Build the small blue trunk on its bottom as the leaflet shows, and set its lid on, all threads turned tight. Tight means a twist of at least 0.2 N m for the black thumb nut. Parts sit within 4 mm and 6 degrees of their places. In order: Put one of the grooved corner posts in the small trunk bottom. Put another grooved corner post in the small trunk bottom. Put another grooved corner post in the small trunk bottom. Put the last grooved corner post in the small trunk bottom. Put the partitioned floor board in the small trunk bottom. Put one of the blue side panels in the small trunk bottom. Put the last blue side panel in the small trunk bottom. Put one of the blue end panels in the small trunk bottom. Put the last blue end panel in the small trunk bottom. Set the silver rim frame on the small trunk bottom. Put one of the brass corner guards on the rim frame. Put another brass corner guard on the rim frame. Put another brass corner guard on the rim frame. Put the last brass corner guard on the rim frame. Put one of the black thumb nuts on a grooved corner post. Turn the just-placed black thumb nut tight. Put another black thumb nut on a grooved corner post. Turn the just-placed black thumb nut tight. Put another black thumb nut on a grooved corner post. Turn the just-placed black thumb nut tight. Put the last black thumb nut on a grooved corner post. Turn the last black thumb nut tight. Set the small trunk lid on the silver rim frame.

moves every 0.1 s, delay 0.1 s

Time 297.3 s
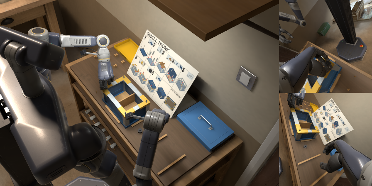C550 R520752413500600500525500597034t515522624i523571626m507572625r490540566l479539559e504756335 L456772492501600500488501599010t526466623i526437626m506445624r490457556l478458551e382708508

Lt486463480i494523490m498511494
hold
Lt490466484i495520492m498509496
Lt495486495i495508497m501504498
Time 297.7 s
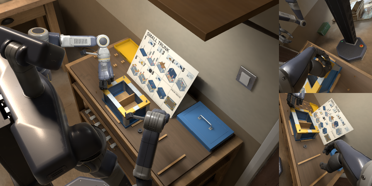C550 R520752413500600500525500597034t515522624i523571626m507572625r490540566l479539559e504756335 L456772492501600500488500599010t524466623i530439625m506444625r490457556l478459551e382708508

L499498498t502501500i497498500m502500500
L499498498501501501500t502503500i499497500m502499500
Lt500503500i499497500m501498500
L497499499500501500500t499503500i499496500m501496500
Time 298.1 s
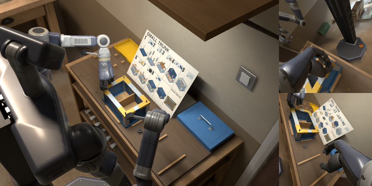C550 R520752413500600500525500597034t515522624i523571626m507572625r490540566l479539559e504756335 L457772492500600500489500599016t527470623i527434626m507443625r490457556l478458551e383707508

Lt495510501i498491500m501484500r500502504l500500502
Lt492518501i498485500m500478500l500501503
Lt491514501i498489500m500473499r500502507l501502506
Lt494507500m499488500
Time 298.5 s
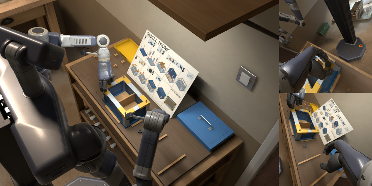C550 R520752413500600500525500597034t515522624i523571626m507572625r490540566l479539559e504756335 L456772492501600500489500599048t519485625i525421626m508422625r490459560l478460554e382707508

Lt496501500m499498501r500500504l500500503
Lm499504501r500500502l500500502
Lr500500502l500500502
Lt499500500r500500502
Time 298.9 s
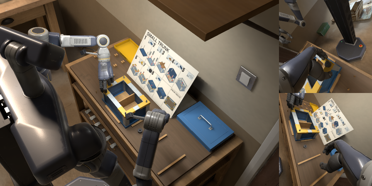C550 R520752413500600500525500597034t515522624i523571626m507572625r490540566l479539559e504756335 L456772492501600500489500599050t516486625i524420626m507420625r490459565l479460559e382707508

hold
L499498499
Ll500501501
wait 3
L500499499
hold
L499498499
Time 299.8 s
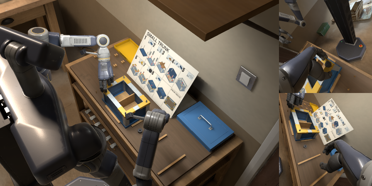C550 R520752413500600500525500597034t515522624i523571626m507572625r490540566l479539559e504756335 L456771492501600500489500599050t515486624i524420626m507420625r490459566l478461560e382707508

hold
L499499499500499500500
L499500499500491500500
L497501498500480500500
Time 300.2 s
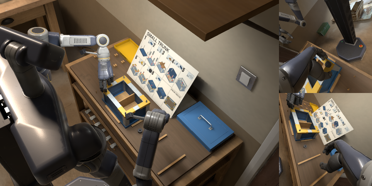C550 R520752413500600500525500597034t515522624i523571626m507572625r490540566l479539559e504756335 L456771492501600500483500599050t515486624i524420626m507420625r490459566l478461560e381707507

L497501498501467500500e467500489
L498500499501455500500
L498499499500450500500e458495481
L499499498500450500500
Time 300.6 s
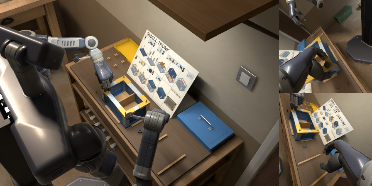C550 R520752413500600500525500597034t515522624i523571626m507572625r490540566l479539559e504756335 L455772492499600501429499570050t515486624i524420626m507420625r490459566l478461560e364707501

L500498499500456499500e473484485
L501498498500465499500
L500499498500479499500
hold
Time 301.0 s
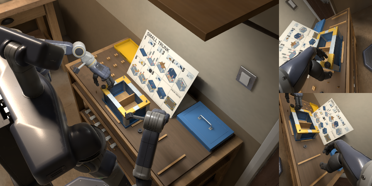C550 R520752413500600500525500597034t515522624i523571626m507572625r490540566l479539559e504756335 L455771491500600501404499527050t515486624i524420626m507420625r490459566l478461560e356701497

hold
L499500499500499500500
L499501499t500496500i500505500m500504500
Lt500495500m500505500
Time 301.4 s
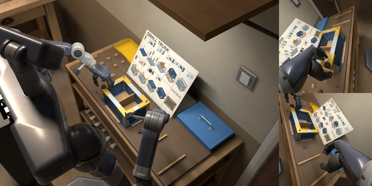C550 R520752413500600500525500597034t515522624i523571626m507572625r490540566l479539559e504756335 L455772491500600500403500523049t515485625i524421626m507421625r490459566l478461560e355700496

L499500500i500506500m500505500
Lt500496500i500506500m500505500
Lt500496500i500507500m500505500
Lt500496500i500507500m500505500
